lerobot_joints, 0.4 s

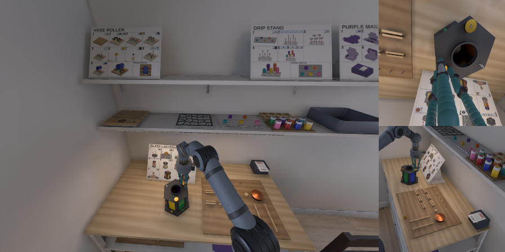R joints 4 -35 59 65 -18 66 140, 624 239 154, 0 0 -100, -80 60 0, 32. Torso joints 855. Base. Camera 31 174 918, 88 5 -47, 5 -100 0
{"j1.pos": 3.7, "j2.pos": -35.1, "j3.pos": 59.0, "j4.pos": 64.9, "j5.pos": -17.8, "j6.pos": 65.9, "j7.pos": 140.3, "grip.pos": 25, "t1.pos": 854.9, "forward.pos": 0.0, "left.pos": 0.0, "turn_left.pos": 0.0}

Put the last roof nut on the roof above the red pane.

{"j1.pos": 9.9, "j2.pos": -40.4, "j3.pos": 51.4, "j4.pos": 75.2, "j5.pos": -16.7, "j6.pos": 62.3, "j7.pos": 133.8, "grip.pos": 31, "t1.pos": 854.9, "forward.pos": 0.0, "left.pos": 0.0, "turn_left.pos": 0.0}
